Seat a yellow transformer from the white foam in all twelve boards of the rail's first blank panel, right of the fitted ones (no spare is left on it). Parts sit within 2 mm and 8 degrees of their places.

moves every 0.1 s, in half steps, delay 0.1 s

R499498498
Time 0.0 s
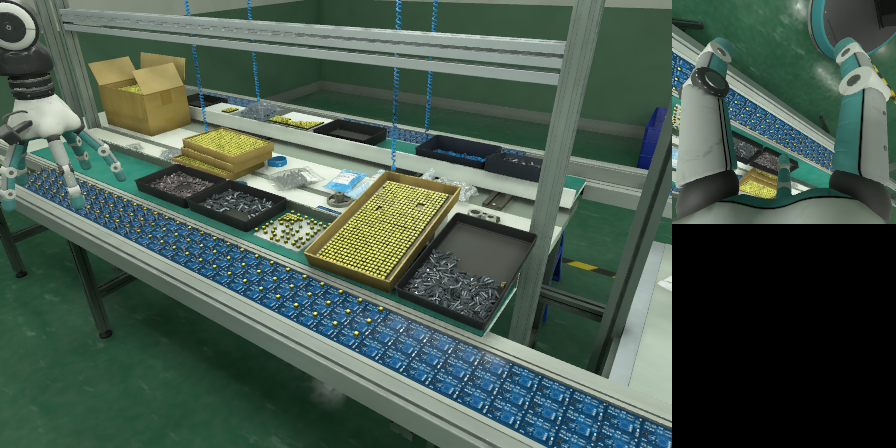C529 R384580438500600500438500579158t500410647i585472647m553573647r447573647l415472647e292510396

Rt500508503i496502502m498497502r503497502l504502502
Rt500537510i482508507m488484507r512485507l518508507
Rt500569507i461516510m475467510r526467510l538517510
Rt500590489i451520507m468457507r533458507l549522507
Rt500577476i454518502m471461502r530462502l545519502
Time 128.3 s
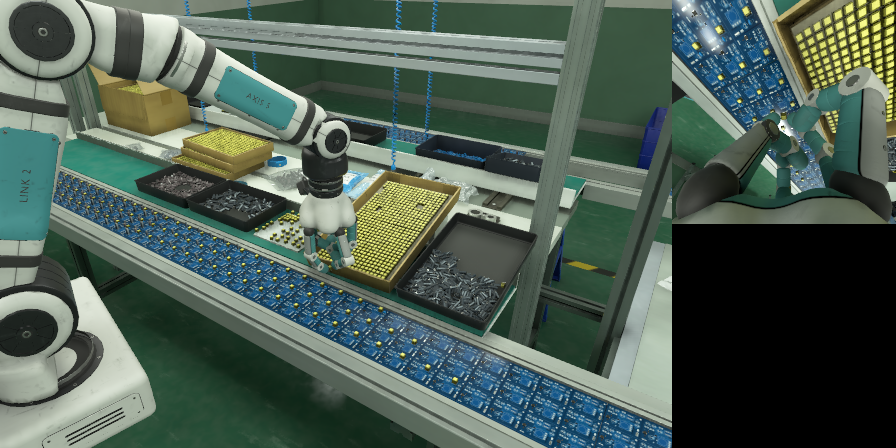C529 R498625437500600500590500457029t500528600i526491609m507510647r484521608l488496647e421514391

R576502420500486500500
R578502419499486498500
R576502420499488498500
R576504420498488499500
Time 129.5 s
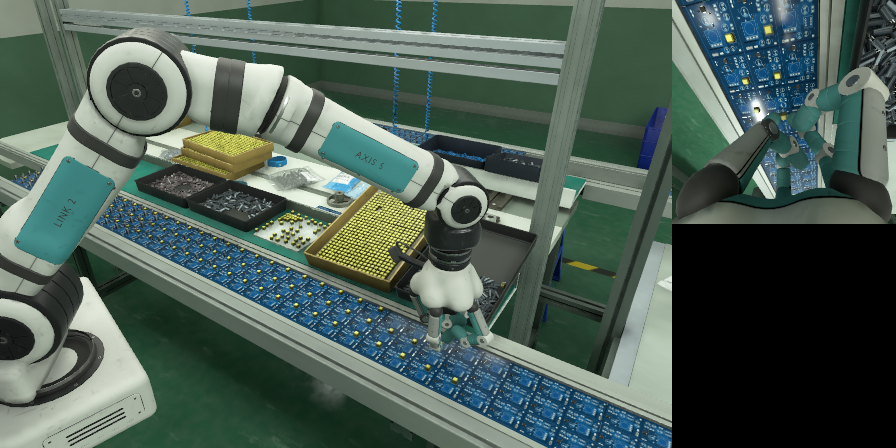C529 R541634395500600500598500482029t500528600i526491609m507510647r484521608l488496647e450527383

R498512501
R498508501
hold
hold
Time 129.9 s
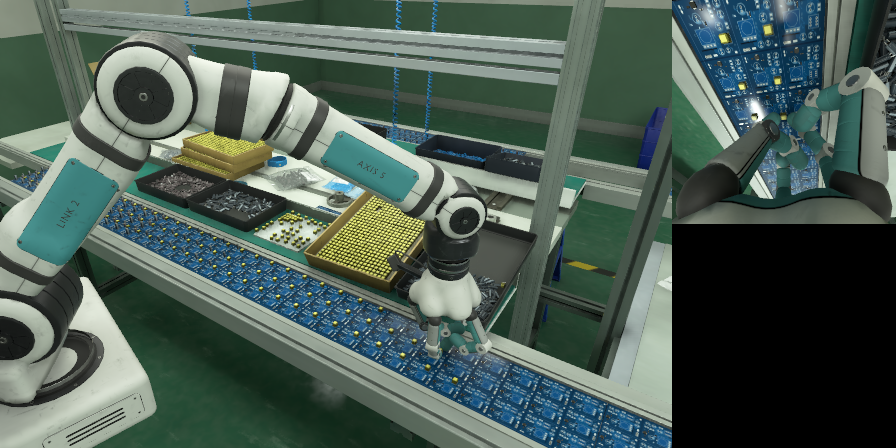C529 R541637395500600500599500483029t500528600i526491609m507510647r484521608l488496647e451528383

hold
hold
hold
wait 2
R498498501
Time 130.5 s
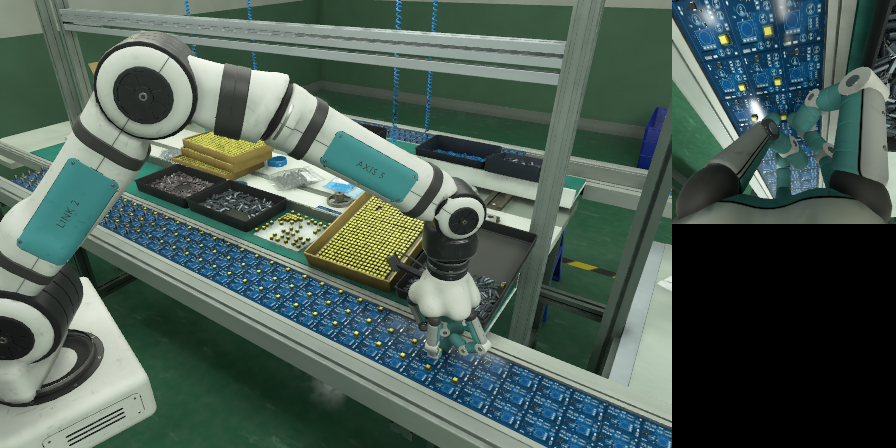C529 R540637395500600500599500483029t500528600i526491609m507510647r484521608l488496647e451528383

hold
hold
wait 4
Rm501502500l498500500
hold
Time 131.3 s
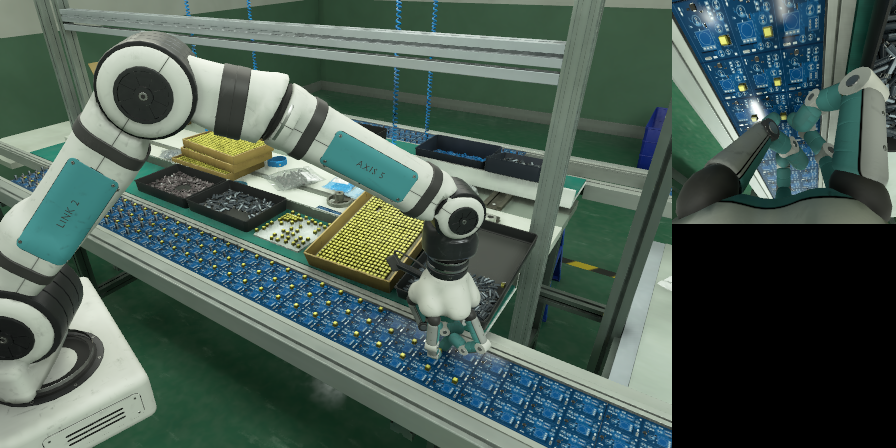C529 R540637396500600500599500483029t500528600i526491609m507510647r484521608l488496647e451528383

hold
hold
hold
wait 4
R498484499
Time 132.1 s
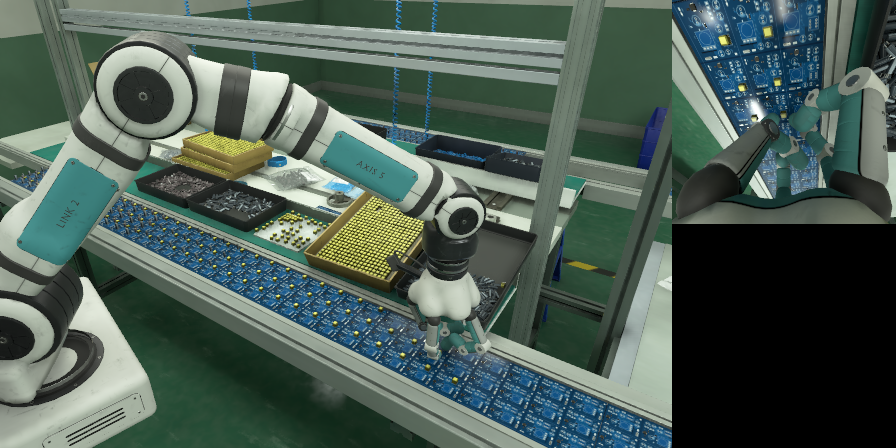C529 R540637395500600500599500483030t500528600i526491609m508512647r484521608l486496647e451528383

R496468501500498500500
R482454517500490500500
R464450534500480500500
R444460554500474500500
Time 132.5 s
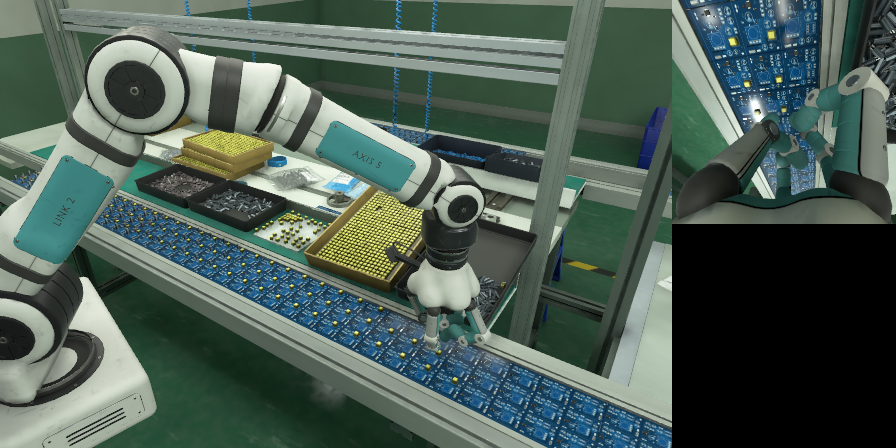C529 R539632397500600500599500486030t500528600i526491609m508512647r484521608l486496647e448526383

R429476568500472500500
R424488574500472500500
R424492574500474500500
R424494574500474500500
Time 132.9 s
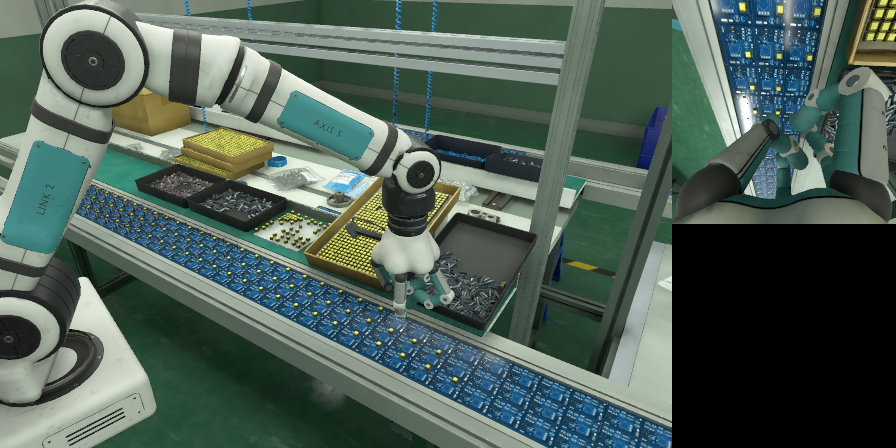C529 R525626410500600500600500506030t500528600i526491609m508512647r484521608l486496647e436519386

R422494574501472502500
R422494572501472502500
R424496572501474502500
R426494573502474501500
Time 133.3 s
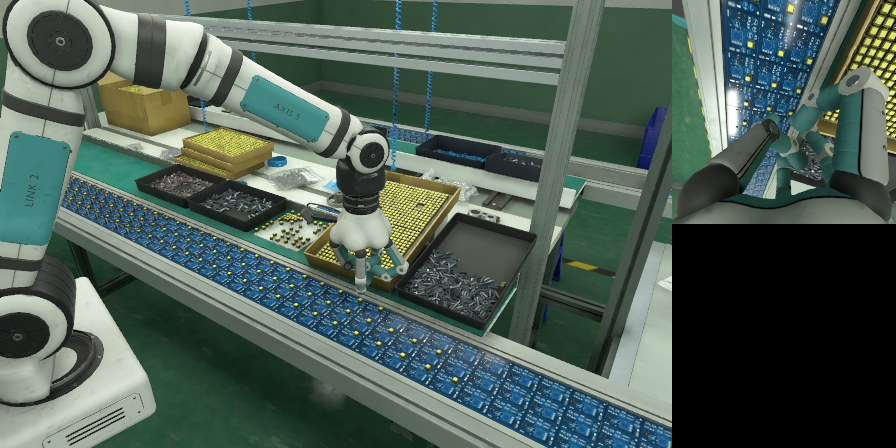C529 R509625426500600499597500526030t500528600i526491609m508512647r484521608l486496647e426515389

R426494573502474501500
R427494575500474500500
R430496578500472500500
R439496582502472501500
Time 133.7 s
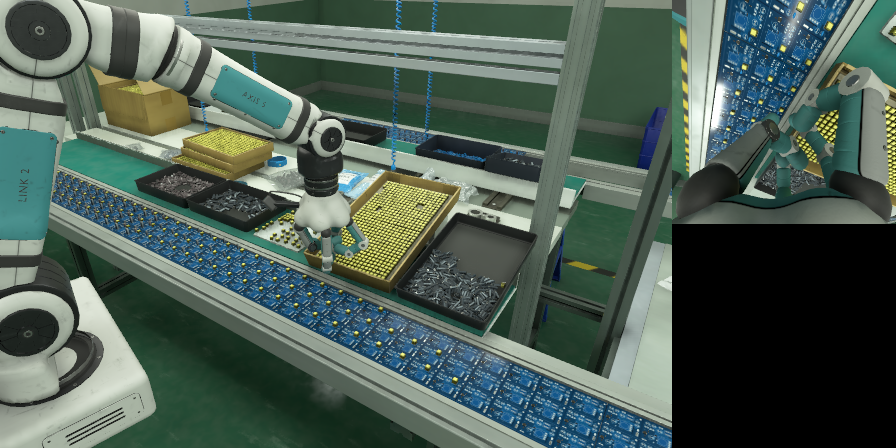C529 R492624442501600499590500544030t500528600i526491609m508512647r484521608l486496647e419513391

R451496587502474501500
R463496597501474502500
R475498600501472502500
R492498601502472501500
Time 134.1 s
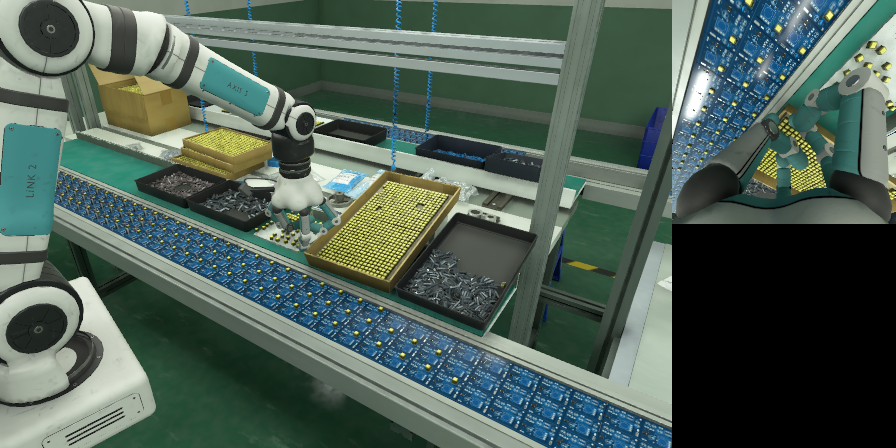C529 R481624461500600499579500561030t500528600i526491609m508512647r484521608l486496647e417514397

R502498601502474499500
R509500603502474499500
R512502600502474499500
R514510592502474501500
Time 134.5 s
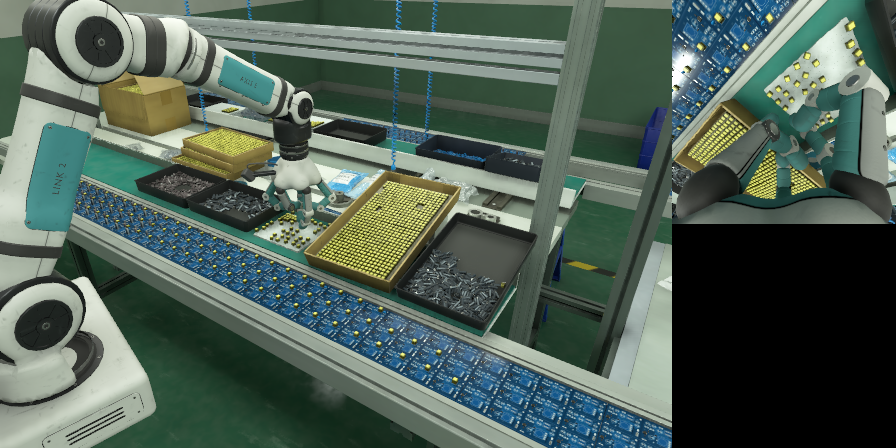C529 R480624483500600499565500576030t500528600i526491609m508512647r484521608l486496647e423520410

R513518579502474499500
R508526547502478499500
R502526516502484499500
R499516498502492499500
